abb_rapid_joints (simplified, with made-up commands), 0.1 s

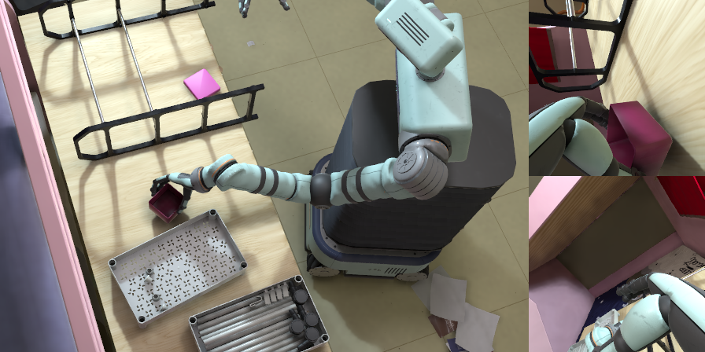R joints 55 53 4 121 -106 70 -114, 490 -120 397, -18 98 -11, 98 17 -10, 81, tips 13 -10 103, 18 89 104, 3 90 105. L joints 52 -1 19 88 147 81 100, 695 247 51, 38 53 -76, -80 60 1, 65, tips 12 -1 104, 17 -78 105, 3 -79 105. Torso joints 143. Camera 624 974 1890, -9 -40 -91, -99 -3 11
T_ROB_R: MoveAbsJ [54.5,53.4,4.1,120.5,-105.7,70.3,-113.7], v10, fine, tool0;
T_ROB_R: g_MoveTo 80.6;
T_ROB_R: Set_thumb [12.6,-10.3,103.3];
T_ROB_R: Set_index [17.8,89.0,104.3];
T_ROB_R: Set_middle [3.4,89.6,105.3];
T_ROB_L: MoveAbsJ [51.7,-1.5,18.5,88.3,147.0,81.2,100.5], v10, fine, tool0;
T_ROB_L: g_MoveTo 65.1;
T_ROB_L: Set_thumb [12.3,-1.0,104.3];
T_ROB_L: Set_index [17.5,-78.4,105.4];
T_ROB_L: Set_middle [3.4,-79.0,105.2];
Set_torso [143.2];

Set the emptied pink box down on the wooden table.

T_ROB_R: MoveAbsJ [54.6,53.4,4.1,120.6,-105.7,70.3,-113.6], v10, fine, tool0;
T_ROB_L: MoveAbsJ [50.5,-0.7,17.7,87.3,149.1,79.2,101.9], v100, fine, tool0;
T_ROB_L: g_MoveTo 50.5;
T_ROB_L: Set_thumb [12.3,-13.0,104.4];
T_ROB_L: Set_index [17.7,-70.3,106.3];
T_ROB_L: Set_middle [3.5,-75.7,105.2];
